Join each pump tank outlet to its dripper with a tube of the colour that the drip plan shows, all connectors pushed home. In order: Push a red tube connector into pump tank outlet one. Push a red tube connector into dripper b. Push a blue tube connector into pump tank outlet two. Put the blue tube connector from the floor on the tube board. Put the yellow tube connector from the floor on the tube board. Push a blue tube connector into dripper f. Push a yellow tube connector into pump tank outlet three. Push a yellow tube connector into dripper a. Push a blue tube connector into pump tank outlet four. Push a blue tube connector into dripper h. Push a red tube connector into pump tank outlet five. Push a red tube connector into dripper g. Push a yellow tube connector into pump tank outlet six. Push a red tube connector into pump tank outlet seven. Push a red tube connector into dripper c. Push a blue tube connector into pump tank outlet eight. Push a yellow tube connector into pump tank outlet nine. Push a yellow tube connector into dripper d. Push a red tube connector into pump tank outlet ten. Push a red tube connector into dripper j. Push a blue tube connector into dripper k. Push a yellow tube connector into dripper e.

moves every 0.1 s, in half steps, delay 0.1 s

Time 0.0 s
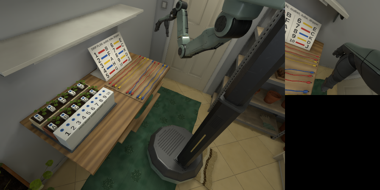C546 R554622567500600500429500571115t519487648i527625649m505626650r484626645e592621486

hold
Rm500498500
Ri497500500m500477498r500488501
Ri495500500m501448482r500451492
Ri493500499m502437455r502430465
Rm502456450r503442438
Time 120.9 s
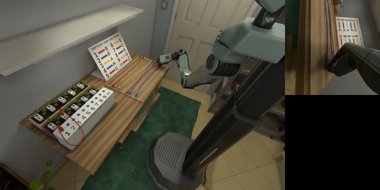C546 R562697555478580556403489477000t519545649i522568650m508553590r487548580e602664449

R518498525492536500500
R518498525492536500500
R520498526492536500500
R520498528492536500500
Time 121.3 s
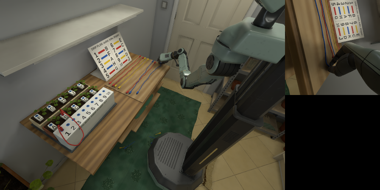C546 R566697561493584554401489505000t519545649i522568650m508553590r487548580e600664448

R518500529494528499500
R518502529496518501500
R518504529498510500500
R518504527t500498500i499502500
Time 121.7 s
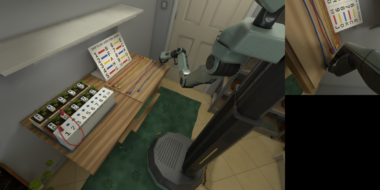C546 R571697567503586550403489523000t519545649i522568650m508553590r487548580e600662451

R512502516t500495500i499505500
Rt500492500i499508500
Rt500490500i499510500
hold
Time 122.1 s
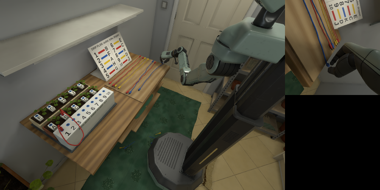C546 R573698570503586550403490524005t519539649i521574650m508553590r487548580e601661453

hold
hold
hold
R500496500
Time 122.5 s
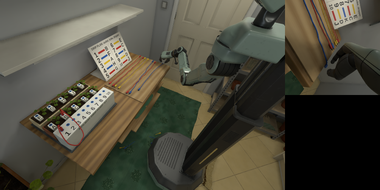C546 R573698570503586550403490524014t519533649i521579650m508553590r487548580e601661453

R500484502
R501472504
R500478502
hold
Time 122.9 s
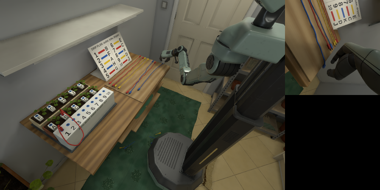C546 R573694571503586551403490524014t519533649i521579650m508553590r487548580e601660454

hold
hold
hold
hold
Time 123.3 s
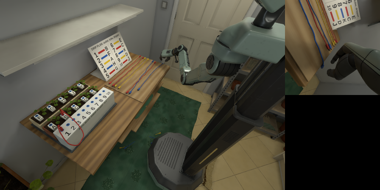C546 R573694570503586550403490524014t519533649i521579650m508553590r487548580e601660454

hold
hold
hold
hold
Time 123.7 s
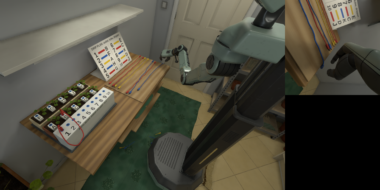C546 R573694570503586550403490524014t519533649i521579650m508553590r487548580e601660454

hold
hold
hold
hold
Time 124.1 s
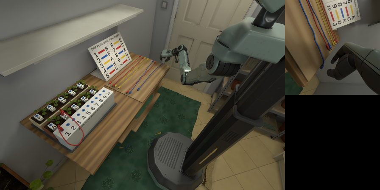C546 R573694570503586550403490524014t519533649i521579650m508553590r487548580e601660454

hold
hold
hold
hold
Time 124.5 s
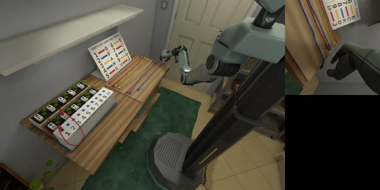C546 R573694570503586550403490524014t519533649i521579650m508553590r487548580e601660454

hold
hold
hold
hold
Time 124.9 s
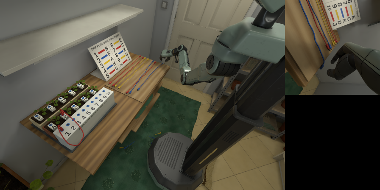C546 R573694570503586550403490524014t519533649i521579650m508553590r487548580e601660454

hold
hold
hold
hold
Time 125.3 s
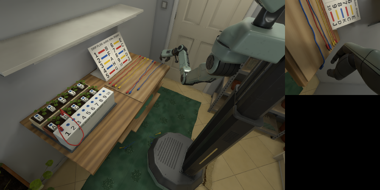C546 R573694570503586550403490524014t519533649i521579650m508553590r487548580e601660454

hold
hold
hold
hold
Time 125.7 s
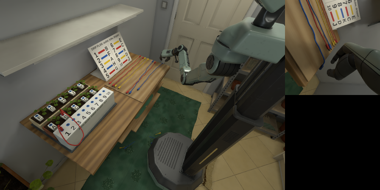C546 R573694570503586550403490524014t519533649i521579650m508553590r487548580e601660454

hold
hold
hold
hold
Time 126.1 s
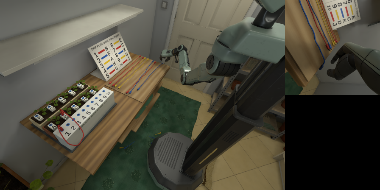C546 R573694570503586550403490524014t519533649i521579650m508553590r487548580e601660454

hold
hold
hold
hold
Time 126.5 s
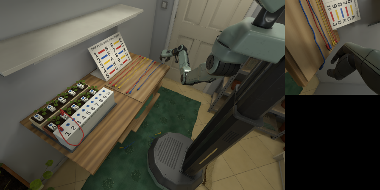C546 R573694570503586550403490524014t519533649i521579650m508553590r487548580e601660454

hold
hold
hold
hold
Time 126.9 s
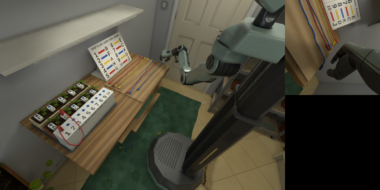C546 R573694570503586550403490524014t519533649i521579650m508553590r487548580e601660454

hold
hold
hold
hold
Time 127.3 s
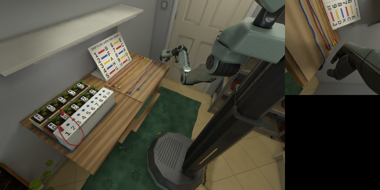C546 R573694570503586550403490524014t519533649i521579650m508553590r487548580e601660454

hold
hold
R505506515488506501500
R509510531474514502500
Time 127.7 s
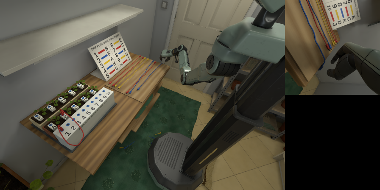C546 R573694571504587549404490525014t519533649i521579650m508553590r487548580e601658456

R508510537470516502500
R509510535472514502500
R508506527478512503500
R507504521482510502500
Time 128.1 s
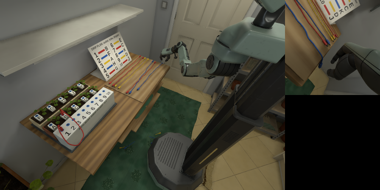C546 R576697578506596528407495537014t519533649i521579650m508553590r487548580e601642470

R506506519484510501500
R507506521486512501500
R507508521490516500500
R507508523496518499500
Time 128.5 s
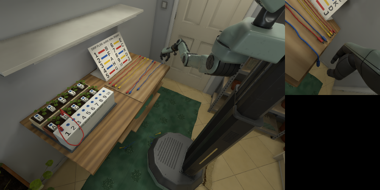C546 R577699582507598516411499546014t519533649i521579650m508553590r487548580e601627479

R504508518498516498500
R502502510
R501500504500502500500
hold
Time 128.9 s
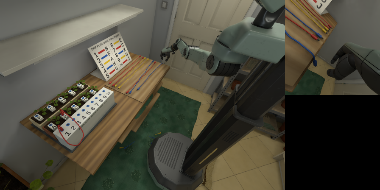C546 R578700585509599513415501553014t519533649i521579650m508553590r487548580e601620482

hold
hold
hold
hold
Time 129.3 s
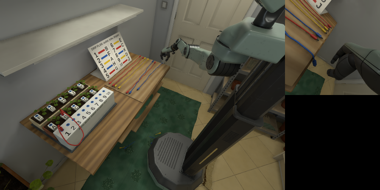C546 R578700585509599513416500554014t519533649i521579650m508553590r487548580e601619483

hold
R495506475492498502500
R492510451485494505500
R490514443481494506500
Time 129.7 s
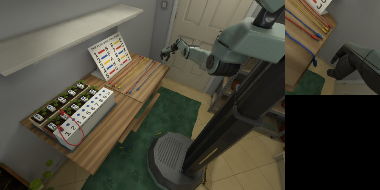C546 R577701581508599509415502552014t519533649i521579650m508553590r487548580e601627479

R491510449481494506500
R493508467
R497502488
R499500496498500500500
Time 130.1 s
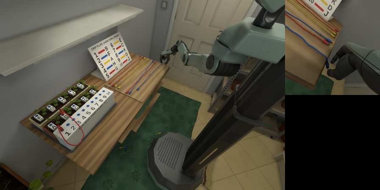C546 R576703572504600500413504549014t519533649i521579650m508553590r487548580e601633476

hold
hold
hold
R497504497498500498500t500501500i500499500
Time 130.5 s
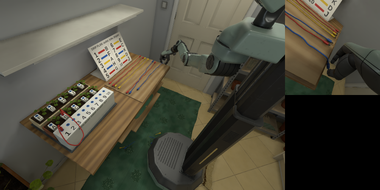C546 R576703572504600499413504549014t519533649i521579650m508553590r487548580e601632477

R494508493498502498500
R494508489498504498500i500499500
R494508489497502497500
hold
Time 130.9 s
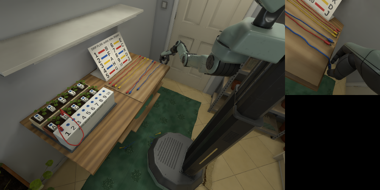C546 R575705570505600497414506551012t519534649i521578650m508553590r487548580e600634475

R500502498498500500500
hold
Rt500502500i500497500
Rt500505500i500494500
